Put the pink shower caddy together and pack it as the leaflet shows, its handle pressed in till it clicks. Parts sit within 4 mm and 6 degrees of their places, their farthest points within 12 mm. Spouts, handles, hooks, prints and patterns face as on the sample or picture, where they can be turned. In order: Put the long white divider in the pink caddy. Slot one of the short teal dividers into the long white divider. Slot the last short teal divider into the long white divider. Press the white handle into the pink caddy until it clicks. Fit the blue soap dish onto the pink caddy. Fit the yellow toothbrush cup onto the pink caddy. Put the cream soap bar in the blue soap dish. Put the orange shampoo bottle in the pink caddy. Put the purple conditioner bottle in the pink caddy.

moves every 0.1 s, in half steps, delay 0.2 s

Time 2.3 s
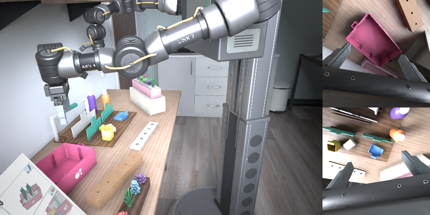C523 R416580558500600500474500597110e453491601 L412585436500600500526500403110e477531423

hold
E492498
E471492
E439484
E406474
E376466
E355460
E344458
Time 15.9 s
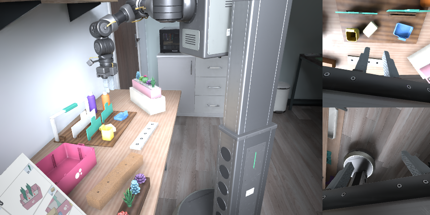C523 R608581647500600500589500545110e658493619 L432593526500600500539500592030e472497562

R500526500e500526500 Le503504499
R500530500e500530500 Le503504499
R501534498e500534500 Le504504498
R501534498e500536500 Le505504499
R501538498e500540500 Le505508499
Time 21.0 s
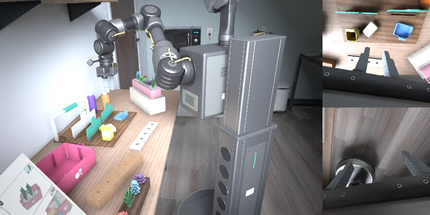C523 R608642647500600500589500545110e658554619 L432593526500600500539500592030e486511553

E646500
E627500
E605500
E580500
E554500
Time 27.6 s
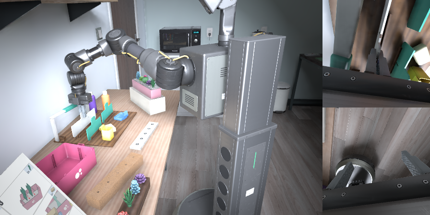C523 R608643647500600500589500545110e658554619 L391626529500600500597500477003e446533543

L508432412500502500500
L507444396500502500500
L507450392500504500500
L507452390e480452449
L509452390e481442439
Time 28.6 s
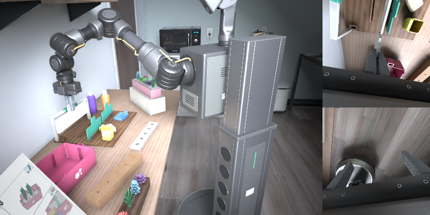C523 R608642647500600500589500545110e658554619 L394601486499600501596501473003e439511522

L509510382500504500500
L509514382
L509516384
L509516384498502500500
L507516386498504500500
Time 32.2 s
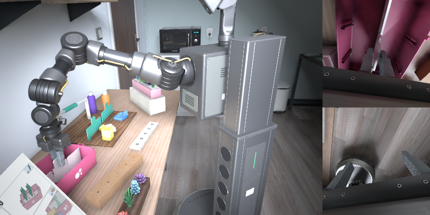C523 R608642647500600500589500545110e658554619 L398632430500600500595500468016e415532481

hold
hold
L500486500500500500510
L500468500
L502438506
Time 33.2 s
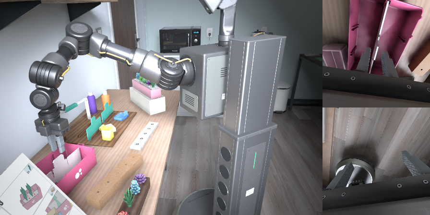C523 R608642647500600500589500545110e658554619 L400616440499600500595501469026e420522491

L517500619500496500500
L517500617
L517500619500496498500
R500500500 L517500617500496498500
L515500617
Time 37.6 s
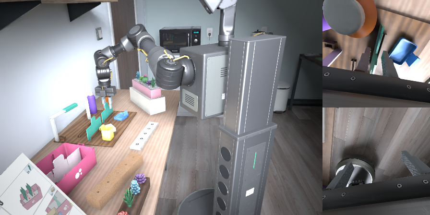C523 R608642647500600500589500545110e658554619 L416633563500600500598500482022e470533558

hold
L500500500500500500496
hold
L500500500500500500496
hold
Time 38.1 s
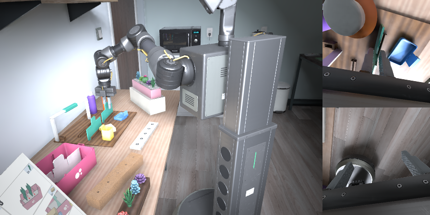C523 R608642647500600500589500545110e658554619 L416633563500600500598500482014e470533558

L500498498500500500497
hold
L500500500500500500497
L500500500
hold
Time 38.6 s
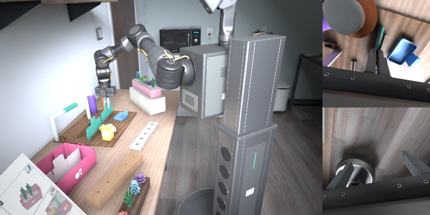C523 R608642647500600500589500545110e658554619 L416632563500600500598500482003e470533558

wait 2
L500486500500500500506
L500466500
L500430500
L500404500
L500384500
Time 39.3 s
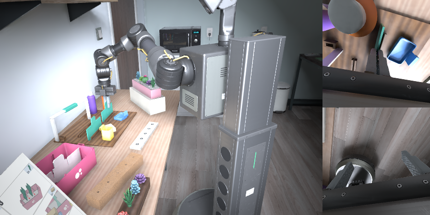C523 R608643647500600500589500545110e658554619 L416629563500600500598500482003e472529557

L500380494500498500500
L497392472500490500500
L491412442500480498500e504434462
L486450409500470498500e490450465
L483482389500464498500e481468471
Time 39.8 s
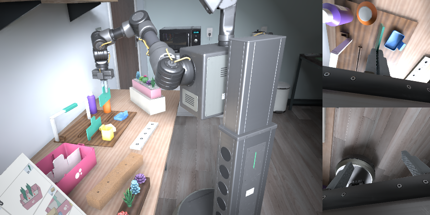C523 R608643647500600500589500545110e658554619 L416603561499600500599501486003e475512550

L482502377498460500500e473482477
L480506375498458500500
L480506375498458500500
L482506377500460500500
L482504375500460500500
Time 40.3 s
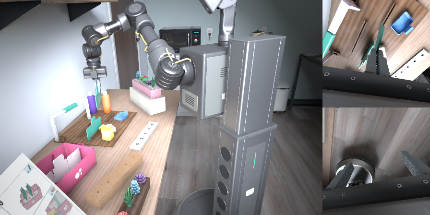C523 R608643647500600500589500545110e658554619 L411599531500600500598500520003e468506544

L482504375500460500500
L482504377498458500500
L482504377498458500500e441490441
L482504377498458500500e439490435
L482506375500460500500e437492429
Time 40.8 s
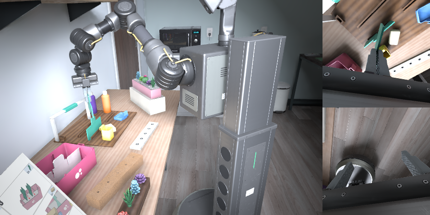C523 R608643647500600500589500545110e658554619 L407600502500600500586500551003e455504533

L480504375500460500500e437496425
L482506377498460500500e440498419
L482504377498458500500e444500415
L482504377498458500500
L482504375500458500500
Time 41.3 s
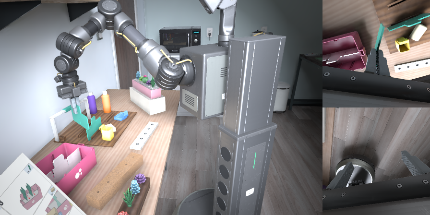C523 R608642647500600500589500545110e658554619 L403601475500600500567500574003e440503514

L482506379500460500500
L483514391500464500500
L486522409498470500500
L491524438498480502500
L496522464498488502500
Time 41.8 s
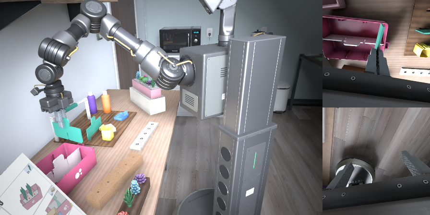C523 R608642647500600500589500545110e658554619 L399604447501600501539499592003e429506492

L499512486
L500506496500498500500
hold
L500500500
hold
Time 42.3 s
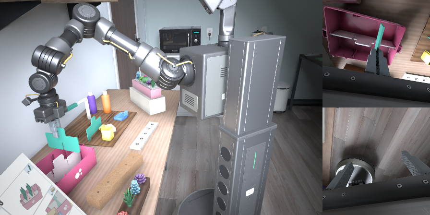C523 R608642647500600500589500545110e658554619 L398607441500600500532500595003e427508488

L500506500
L500518502
L500530502
L500540500
L502542498
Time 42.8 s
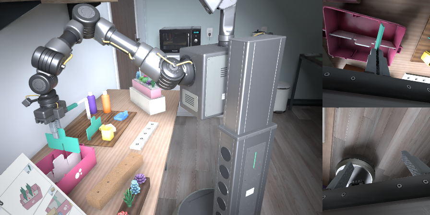C523 R608642647500600500589500545110e658554619 L398609441500600500532500595003e426509488

L502544500
L500542500
L500542500e486522489
L500542500
L500542500
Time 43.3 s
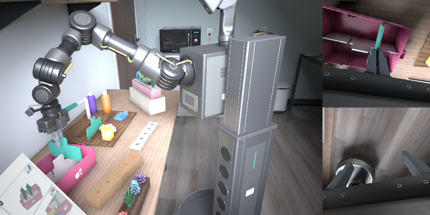C523 R608642647500600500589500545110e658554619 L398619441500600500532500595003e422516487

L500542500
L500542500
L500538500
L500534500
L500522500
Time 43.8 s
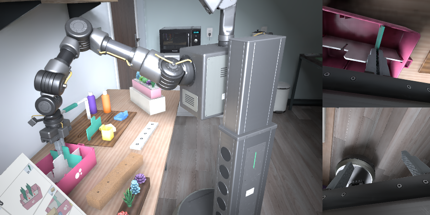C523 R608642647500600500589500545110e658554619 L398630441500600500532500595003e419522485

hold
hold
L500502500500500500523
hold
hold
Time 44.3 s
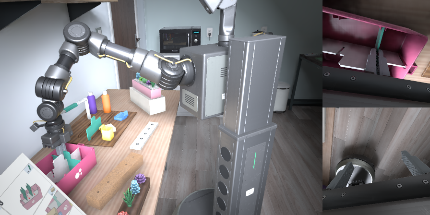C523 R608642647500600500589500545110e658554619 L398633441500600500532500595003e418524484

hold
hold
hold
hold
hold
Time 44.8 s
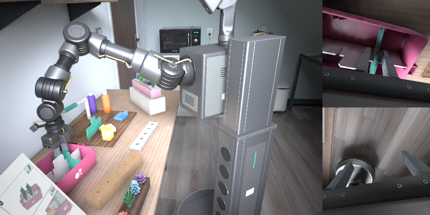C523 R608642647500600500589500545110e658554619 L398634441500600500532500595026e418524484

L500486500
L500466500
L502434502500498500500
L503414512500492500500
L508418542500470500500
L512438577500444500500e547436556
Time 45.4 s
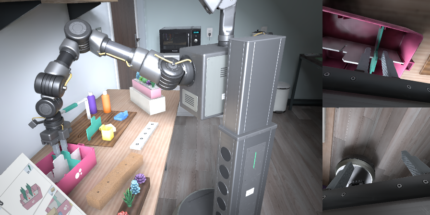C523 R608642647500600500589500545110e658554619 L398623441500600500530500595026e421517487

L515468605500424500500
L517488617500416500500
L519500619500414500500
L518500621500414500500
L519500619500412500500
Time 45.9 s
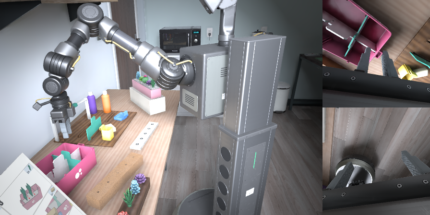C523 R608643647500600500589500545110e658554619 L401615462500600500481500598026e432506503

L519498619500412500500
L519500619502412500500e549482556
L519500619502414500500e550484550
L517500607502420500500
L514500591500432498500
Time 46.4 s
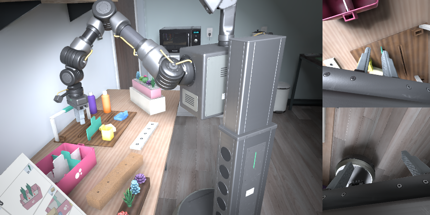C523 R608642647500600500589500545110e658554619 L405615490500600500421500561026e444502519

L509500566500450498500
L506500544500468500500
L503500520500484500500
hold
hold
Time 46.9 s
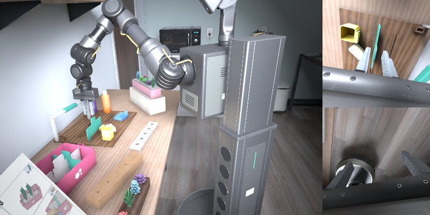C523 R608643647500600500589500545110e658554619 L408615508500600499402500522026e451502526

L500500500502500500500
hold
hold
L500512498
L500528498
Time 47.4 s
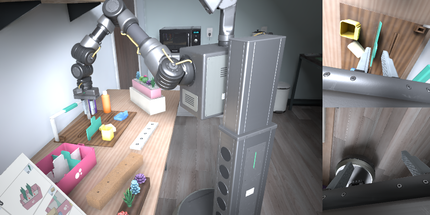C523 R608642647500600500589500545110e658554619 L408615508500600500402500520026e451502526

L500552500
L498568500
L498566500
L500550500
L500534500e484522501
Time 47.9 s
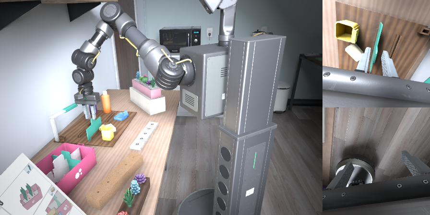C523 R608642647500600500589500545110e658554619 L408626508500600500402500520026e445510528

L502524498
hold
L500504500
hold
hold
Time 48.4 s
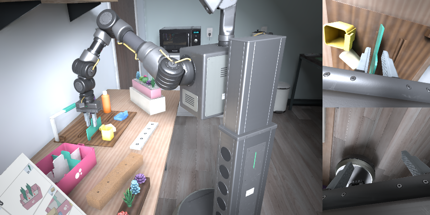C523 R608642647500600500589500545110e658554619 L408632508500600500402500520026e442514528

hold
L500500500500500500496
hold
hold
L500500500500500500496
hold
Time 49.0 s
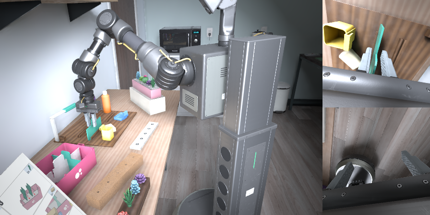C523 R608642647500600500589500545110e658554619 L408632508500600500402500520022e442514528

L500500500500500500496
hold
L502500500500500500496
hold
L500500500500500500497
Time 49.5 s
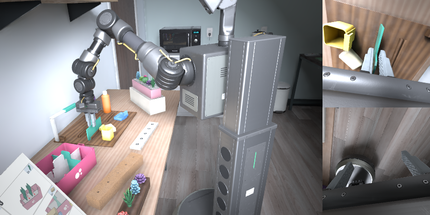C523 R608642647500600500589500545110e658554619 L408632508500600500402500520010e442514528

hold
L500500498500500500497
hold
hold
hold
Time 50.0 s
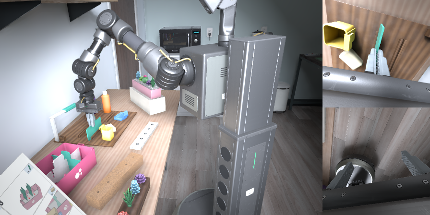C523 R608642647500600500589500545110e658554619 L408632508500600500402500520003e442514528

hold
L500486500500500500506
L500468498
L499440486500494500500
L497420468500484500500
L495418440500470500500
L492432414500460500500
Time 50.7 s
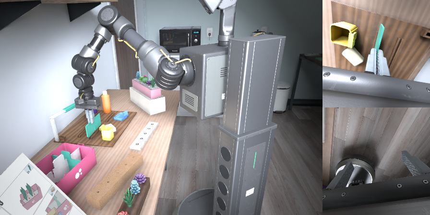C523 R608643647500600500589500545110e658554619 L408623505500600500401500516003e446507526

L491448395500454500500e487454425
L489454389500450500500e486460419
L491460387500448500500e484466419
L489464387500446500500
L489470385498446500500
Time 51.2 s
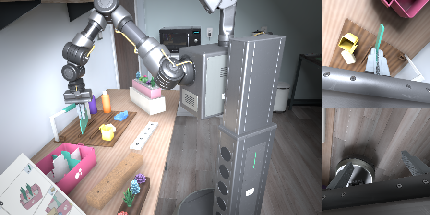C523 R608642647500600500589500545110e658554619 L405608479500600501403500475003e444496508

L489474383498446500500
L489478383500446500500
L487482381500446500500
L489488381500446500500
L489494381500444500500e484504405
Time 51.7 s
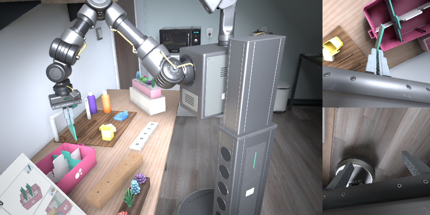C523 R608642647500600500589500545110e658554619 L403603452500600501424500435003e440492489

L489498381500444500500e484510405
L487502383500446500500e476524421
L491510395498452500500
L492520414498460500500
L495524444498474500500
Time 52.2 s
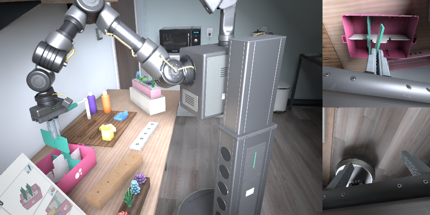C523 R608642647500600500589500545110e658554619 L400603427500600501455500410003e434496469

L498520466500484500500e483524477
L499512486
hold
hold
hold
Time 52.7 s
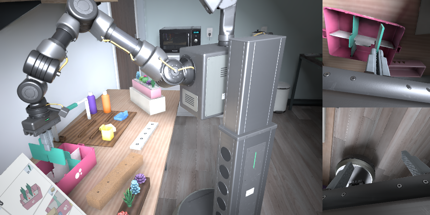C523 R608642647500600500589500545110e658554619 L400607419500600500468500405003e431501463

L500512500
L500526502
L500538502500498500500
L500540500
L500542500
L500542500
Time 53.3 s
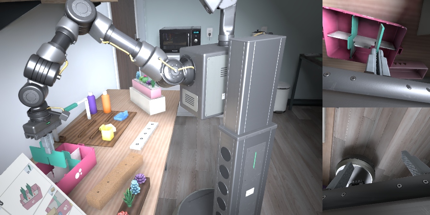C523 R608642647500600500589500545110e658554619 L400612419500600500468500405003e429504462

L500542500
L500544500
L500544500
L500542500
L500542500
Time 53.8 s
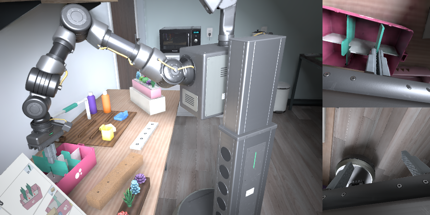C523 R608642647500600500589500545110e658554619 L400624419500600500468500405003e425511459

L500540500
L500536500
L502530500
L502518500
hold
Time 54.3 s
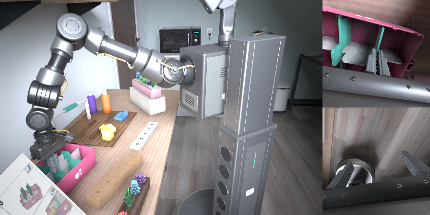C523 R608642647500600500589500545110e658554619 L399632419500600500468500405003e422517457

hold
hold
hold
L500502500500500500523
hold
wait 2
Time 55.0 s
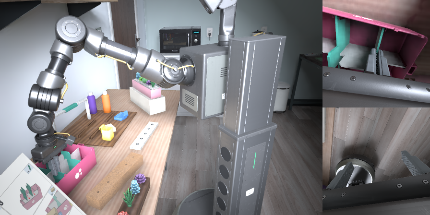C523 R608643647500600500589500545110e658554619 L400633419500600500468500405011e422517457

hold
hold
L500498500
hold
hold
hold
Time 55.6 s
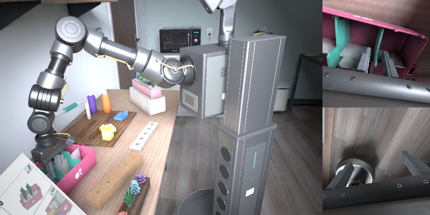C523 R608642647500600500589500545110e658554619 L400634419500600500468500405026e422517457

L500486500500500500518
L500468500
L500436502500502500500
L500416510500504500500
L492414538500516500500
L487428569500530500500
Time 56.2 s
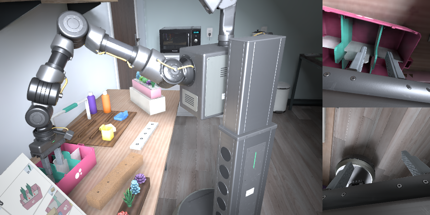C523 R608642647500600500589500545110e658554619 L399624419500600500467500405044e425511460

L479456597500542500500
L475476609500546500500
L475488617500550500500
L475488617500550500500
L477486617500550500500
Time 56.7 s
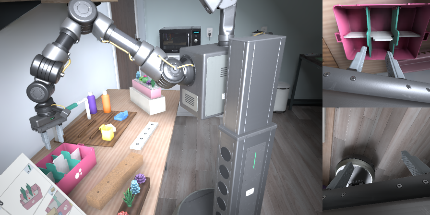C523 R608642647500600500589500545110e658554619 L395613441499600500439500420044e429503478

L477486617500550500500
L475488615500550500500
L475488617500550500500
L475488615502548500500
L477486615502548500500
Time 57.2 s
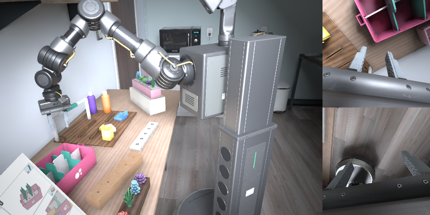C523 R608642647500600500589500545110e658554619 L388610471500600499411499455044e433502498

L475488615500550500500
L475488617500550500500
L475488617500550500500
L475488615500550500500
L475490615502550500500
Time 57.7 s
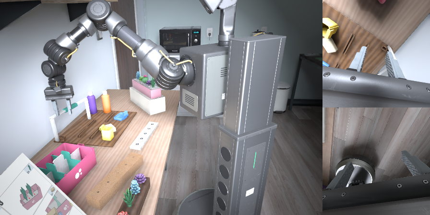C523 R608642647500600500589500545110e658554619 L383607496500600500400500490044e438504512

L477492613502548500500
L479494605502544500500
L482496587500538500500
L485498561500528500500
L490498540500518500500
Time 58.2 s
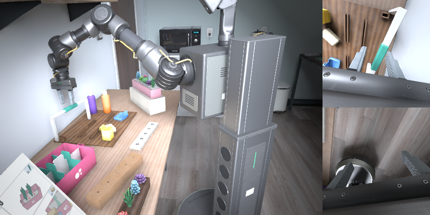C523 R608643647500600500589500545110e658554619 L378605522500600500404500528044e439510520

L495498518
hold
hold
L500514500
L500532500
L500560500
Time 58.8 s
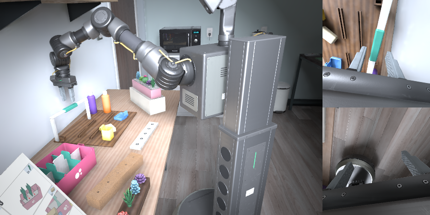C523 R608642647500600500589500545110e658554619 L377605527500600500407500536044e438512521

L500580500
L500594500
L500592500
L500574500
L500554500
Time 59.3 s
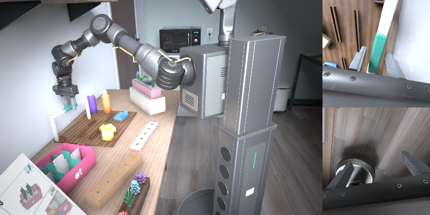C523 R608642647500600500589500545110e658554619 L377622527500600500407500536044e434523525

L500536500
L500526498
L500514500
hold
hold
